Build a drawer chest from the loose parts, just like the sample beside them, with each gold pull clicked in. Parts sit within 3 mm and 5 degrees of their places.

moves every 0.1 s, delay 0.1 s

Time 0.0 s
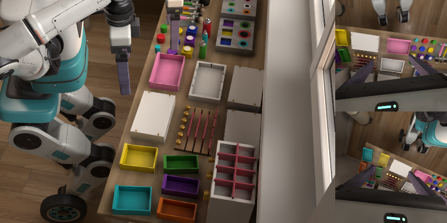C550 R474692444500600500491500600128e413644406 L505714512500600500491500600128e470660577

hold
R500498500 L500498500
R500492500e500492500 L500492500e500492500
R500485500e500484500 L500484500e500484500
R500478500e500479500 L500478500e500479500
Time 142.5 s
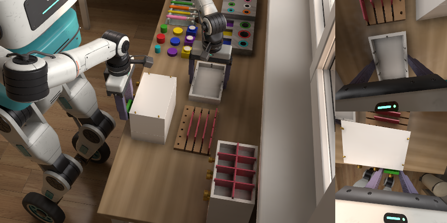C550 R470747460505600499479500402058e429652401 L538771512500600500402500520110e502674571

R488499503
R492499502
R496499501
hold
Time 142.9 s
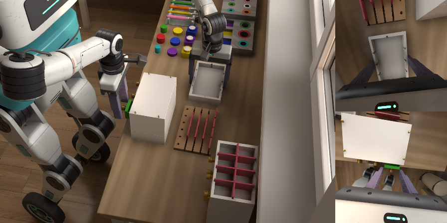C550 R466747461505600499479500402058e428651400 L538771512500600500402500520110e502674571

hold
R500500500500500500467
hold
hold
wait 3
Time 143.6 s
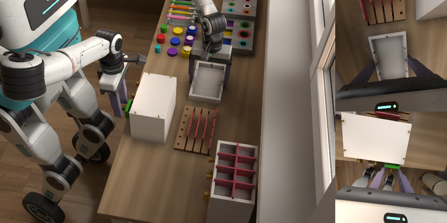C550 R466746461505600499479500402025e428651400 L538771512500600500402500520110e502674571

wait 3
R501500500
R503500499
R508500498
R512500498
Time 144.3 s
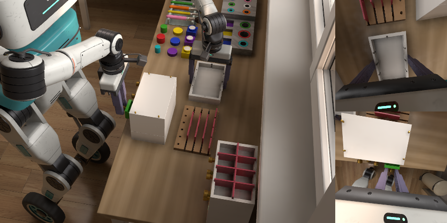C550 R467746460505600499479500402025e429652400 L538771512500600500402500520110e502674571

R511500498
R509500498
R506500499
R503500499
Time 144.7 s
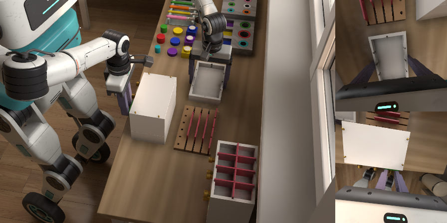C550 R471747460505600499479500402025e430652401 L538771512500600500402500520110e502674571

hold
hold
hold
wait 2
R498500501 L500497500
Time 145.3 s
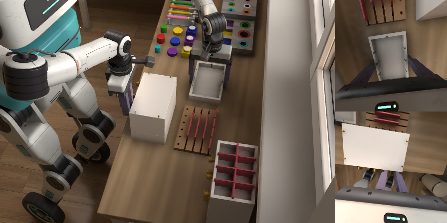C550 R472747459505600499479500402025e430653401 L538771512500600500402500520110e502674571

R494499502 L500492500
R489498502 L500480499
R486496502500499500500 L500469499
R490491499500495501500 L500460500
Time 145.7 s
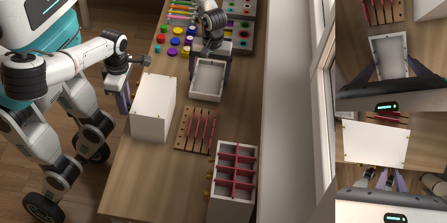C550 R468746460505600499480500402025e428652400 L538763512500600500402500520110e502670573

R496484493499490501490 L500456500
R504474481499482501500 L500457500
R512470470499473501500 L499461499
R524481460499467502500 L495470493e499484497
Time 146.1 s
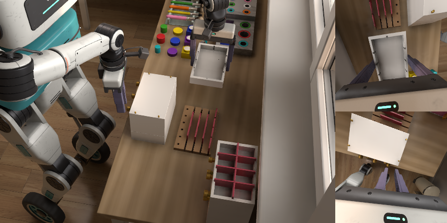C550 R469736453504600499507499400015e422648395 L538745512500600500402500520110e501662576

R533497454499464502500 L490477486
R539510452499463502500 L481482475
R542516452499464501500e509518502 L474482465
R545520455499464501500e515520508 L469484461
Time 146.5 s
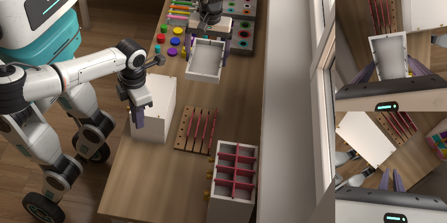C550 R486738433501600500557500418015e422655393 L530736502500600500402500520110e501657570

R547521457499464500500e521522514 L466487461
R545521461499467500500 L463491461
R540519466499471500500 L462494461
R528513477499479499500 L463497464
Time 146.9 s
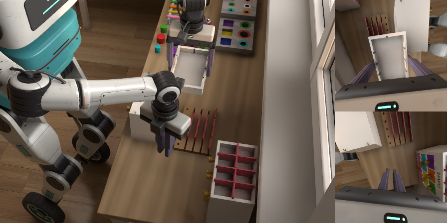C550 R505746415499600501589501454015e432665401 L515732484500600500402500520110e501654557

R516507488499488499500 L468498469
R507503496499495499500 L478498480
L489499490
L496500496
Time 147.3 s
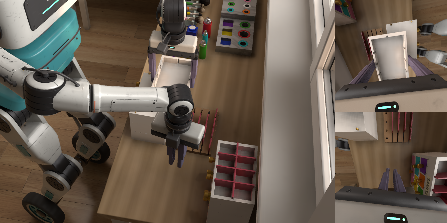C550 R509748412499600501593501464015e435668405 L505731475500600500402500520110e500653549

hold
hold
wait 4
L498500499
L495500498
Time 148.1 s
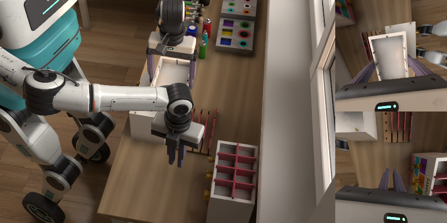C550 R509748412500600500593500464015e435668405 L505732474500600500402500520110e500654549

L488501496e498495494
L482502494
L477503492
L476504491
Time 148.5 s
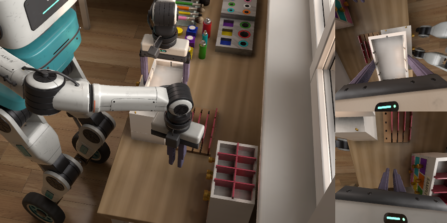C550 R509748412500600500593500464015e435668405 L497733472500600500402500520110e500652546

L480503493
L487502496
L493501498
L497502499
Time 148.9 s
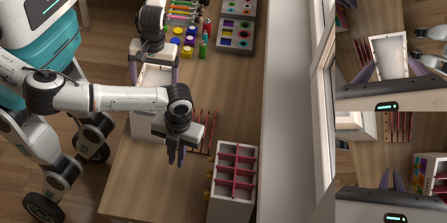C550 R509748412500600500593500464015e435668405 L491734470500600500402500520110e499652543

L500504499
L500507500
L500507500
L500507500
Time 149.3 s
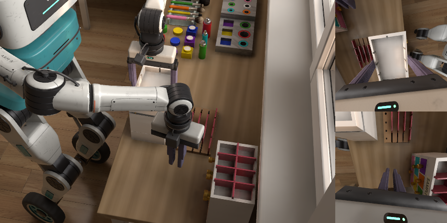C550 R509748412500600500593500464015e435668405 L491737469500600500402500520110e499654543

L500505500
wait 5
L501500500
hold
hold
L500501500500500500510
L500501500500500500508
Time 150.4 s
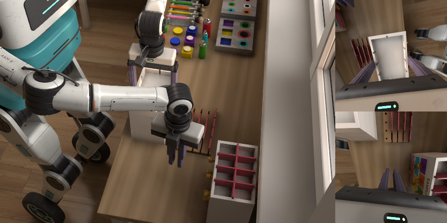C550 R509748412500600500593500464015e435668405 L491738469500600500402500520110e499654542

hold
hold
hold
L500497500
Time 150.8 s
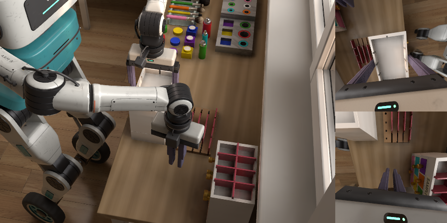C550 R509748412500600500593500464015e435668405 L491738469500600500402500520118e499655542

L500493500
R500497503 L500485500
R499492509 L500479501
R497482521 L502477506
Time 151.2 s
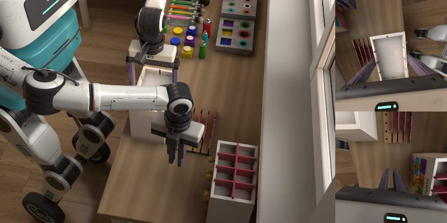C550 R509747414500600500593500464015e435667405 L491732469500600500402500520118e499652543

R495474531 L505480515500501501460
R494466540 L511482531500503501460
R493462546 L517485545501505502460
R493464544 L520495553501505502500
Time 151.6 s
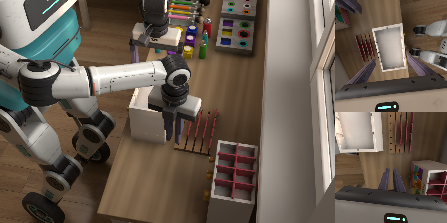C550 R506733430500600500593500464015e435658406 L496724482499600500403499524112e500649557

R494471536 L520508554501505502460e500505550
R496480524 L512525548502505502460
R498489513 L503537539502505502460
R499496505 L494545531501505502460
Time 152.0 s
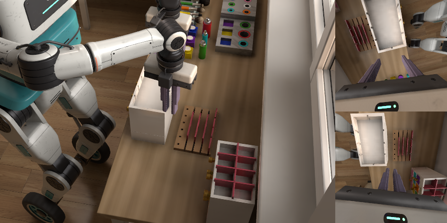C550 R504723442500600500593500464015e436653409 L501734503496600501405496531078e500654576

L489545524501504502460
L490532516501503502460
L494517508501502501475
L498507503
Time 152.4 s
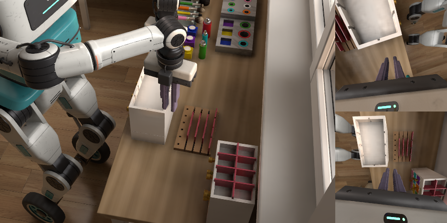C550 R504723442500600500593500464015e436652409 L497748510493600503407493536012e500661581

hold
hold
B501500501
B509500508
B524500521
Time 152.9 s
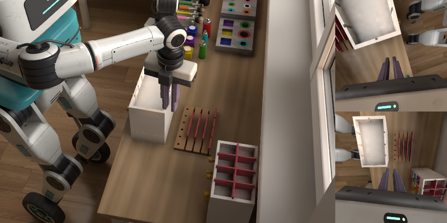C550 R505723443500600500593500464015e438653409 L497748511494600503407493535012e500661582

L502501500 B539501533
R504502500 B548502540
R502501501 L501501501 B548502540
B540501534
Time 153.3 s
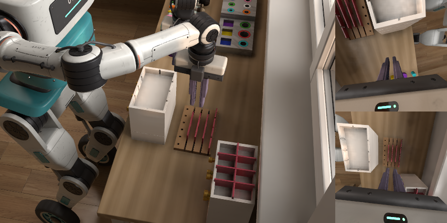C550 R530723449500600500597500475015e467653409 L515748516493600502403493525012e509661587

B525501522
L498499499
R498499499
R498499499
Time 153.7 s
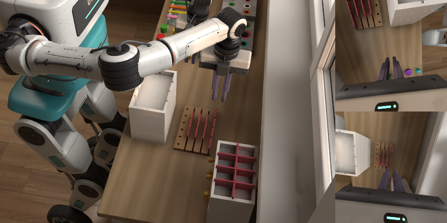C550 R538723452500600500598500479015e477653409 L520748518493600502402493521012e512661589

hold
hold
hold
hold
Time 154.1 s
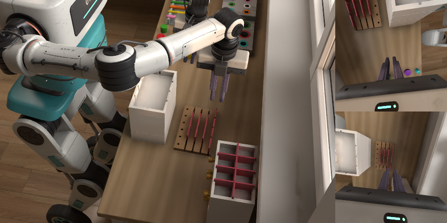C550 R538723452500600500598500479015e476653409 L520748518493600502402493521012e512661589

R500504500
R500510500
R500523500
R500535500
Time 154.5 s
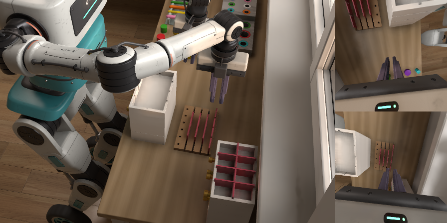C550 R538728452500600500598500479015e477655409 L520748518493600502402493521012e512661589

R501546500
R501550500
R500548500
R500541500
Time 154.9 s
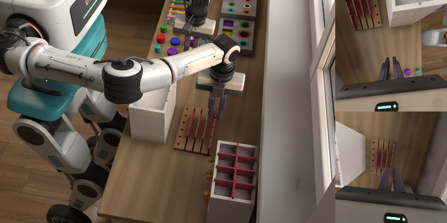C550 R538749452499600500598501479015e478666409 L520748518493600502402493521012e512661589

R501527500
R501513500
R500504500
R500501500
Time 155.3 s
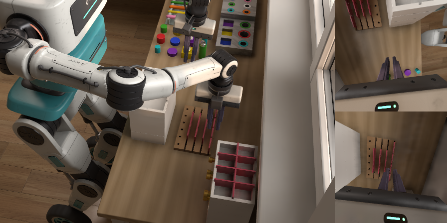C550 R538757452500600500598500479015e479670410 L520748518493600502402493521012e512661589

hold
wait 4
R500502500
R500505500
R499512500
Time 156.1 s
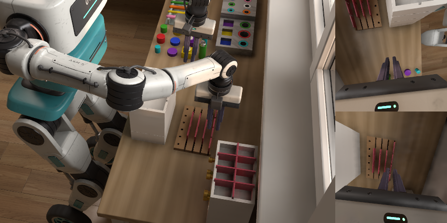C550 R538757452500600500598500479015e479670410 L520748518493600502402493521012e512661589

R499517501
R499518501
R500514500
R500509500
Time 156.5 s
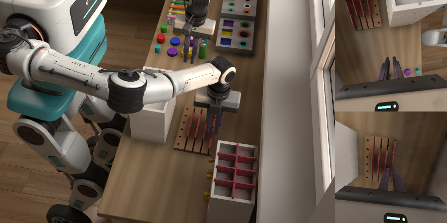C550 R538764452500600500598500479015e479674411 L520748518493600502402493521012e512661589

R500505500
hold
hold
R500500500500500500486
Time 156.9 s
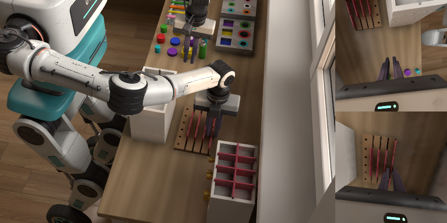C550 R538766452500600500598500479015e479675411 L520748518493600502402493521012e512661589

hold
hold
hold
hold
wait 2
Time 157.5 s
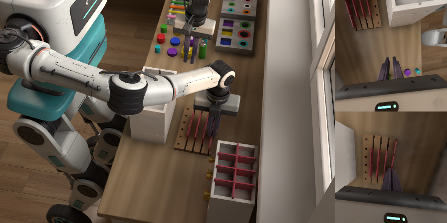C550 R538766452500600500598500479003e479675411 L520748518493600502402493521012e512661589

hold
hold
hold
hold
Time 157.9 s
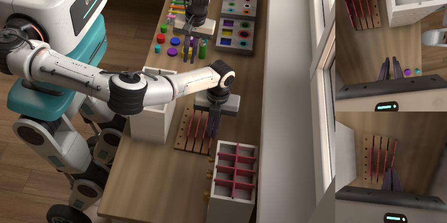C550 R538766452500600500598500479003e479675411 L520748518493600502402493521012e512661589

hold
R500497500
R500494500
R499486500
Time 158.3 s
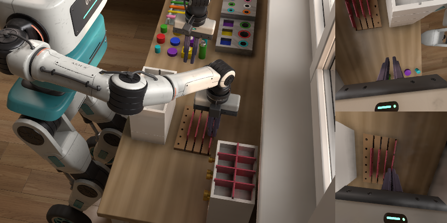C550 R538765452500600500598500479003e479674411 L520748518493600502402493521012e512661589

R497478501
R492470503
R484464506
R476458509e491469486
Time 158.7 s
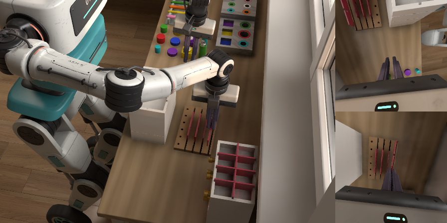C550 R534752453500600500598500479003e477667407 L520748518493600502403493521012e512661589

R470454510
R468454511500499501500
R468455511
R466457511
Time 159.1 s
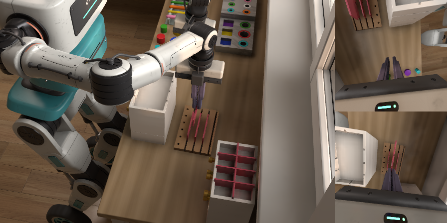C550 R521732458501600500598499480003e472653401 L520748518493600502403493521012e512661589

R463461511
R459475510
R455490510
R455504510e491493492
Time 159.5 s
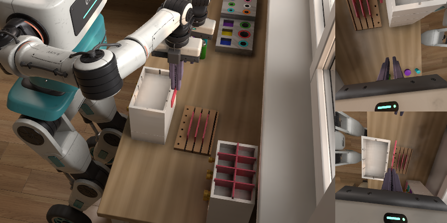C550 R503721462501600500598499480003e467646396 L520748518493600502402493521012e512661589

R459510509
R471510507
R485506504
R494503502
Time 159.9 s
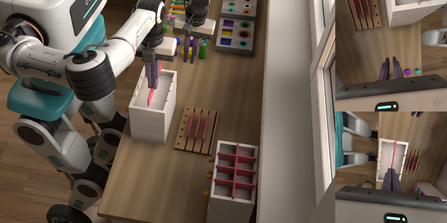C550 R490725465500600500598500480003e465645395 L520748518493600502402493521012e512661589

hold
hold
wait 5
R501500499
hold
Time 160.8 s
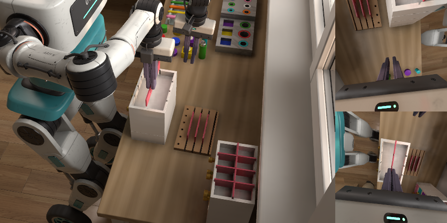C550 R490725465500600500598500480003e465645395 L520748518493600502402493521012e512661589

R501501499
R501502499500500499500
R501503500
R500504500
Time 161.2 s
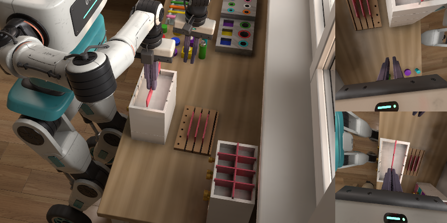C550 R490726464501600500598499480003e465645394 L520748518493600502402493521012e512661589

R500504500
R500504500
R500503501
hold
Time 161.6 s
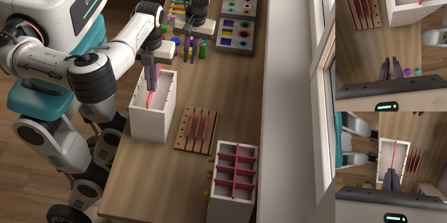C550 R490727465501600500598499480003e465646395 L520748518493600502402493521012e512661589

R500501500
R500502499
R499502498
R499503498
R499503500
hold
R500504501
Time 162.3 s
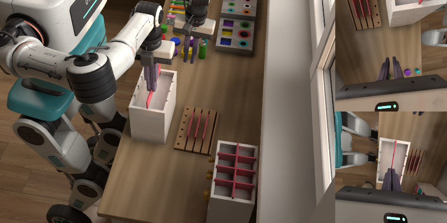C550 R490727464501600500598499480003e465646394 L520748518493600502402493521012e512661589

R500505501
R500508501
R500510500
R500500500
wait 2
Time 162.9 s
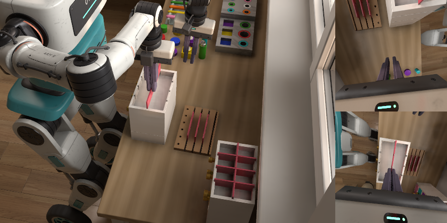C550 R490727464501600500598499480003e465646394 L520748518493600502402493521012e512661589

hold
hold
hold
R499499500
R499498500
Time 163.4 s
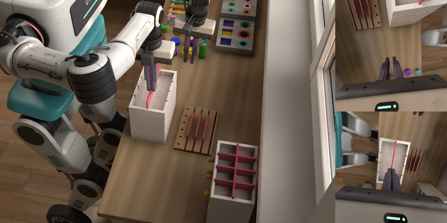C550 R490727464501600500598500480003e465646394 L520748518493600502402493521012e512661589

R500497500
R500496500499499501500
R500496500
R500497500
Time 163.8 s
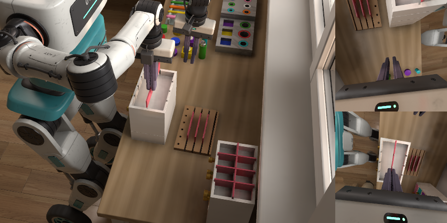C550 R490725464500600499598500481003e465646395 L520748518493600502402493521012e512661589

hold
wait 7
R500501501
R500503501
R500505500500501500500
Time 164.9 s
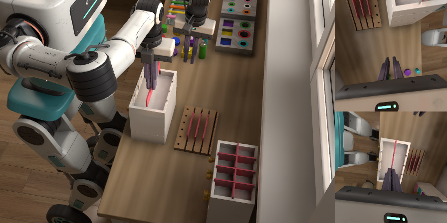C550 R490725465500600499598500481003e466646395 L520748518493600502402493521012e512661589

R500505500
R500504501
hold
R501501500
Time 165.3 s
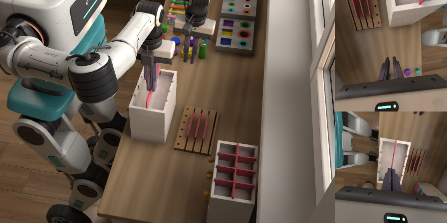C550 R490727465500600499598500480003e466646395 L520748518493600502402493521012e512661589

R501501499
R500501498
R499501498
hold
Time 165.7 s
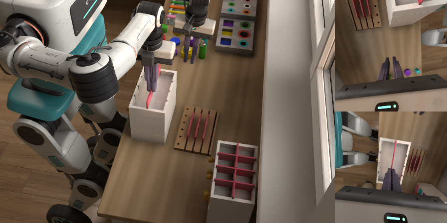C550 R490728464500600499598500480003e466647395 L520748518493600502402493521012e512661589

R499501501
hold
R501501502
R501502501
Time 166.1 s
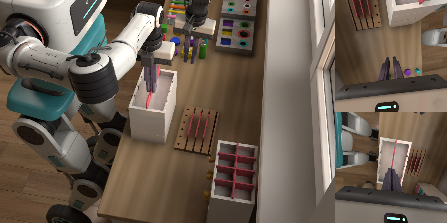C550 R490728465500600499598500480003e466647395 L520748518493600502402493521012e512661589

R500504500
R500505499
R500506499
R500506500
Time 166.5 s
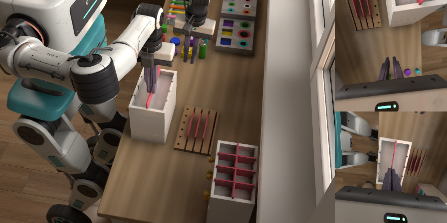C550 R490730465500600499598500480003e467648395 L520748518493600502402493521012e512661589

R500506500
R500505500
R500503500
hold
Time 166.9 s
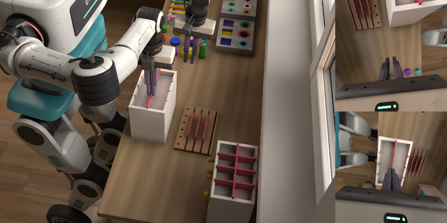C550 R490732465500600500598500480003e467649395 L520748518493600502402493521012e512661589

hold
R500500500500500500500
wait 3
R500500500500500500510
hold
hold
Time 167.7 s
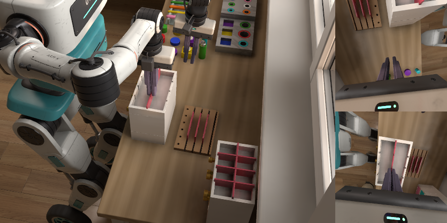C550 R490732465500600500598500480013e467649395 L520748518493600502402493521012e512661589

hold
L500500499
R500498500 L500501495
R500494499 L500503486
R500488497 L501506470
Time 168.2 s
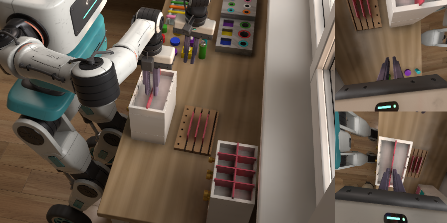C550 R490731465500600500598500480013e466649395 L520749517493600502402493521012e513662586

R500485491 L502509455
R500486476 L502511444
R501490460 L502511438
R503497446 L502511437e505510438
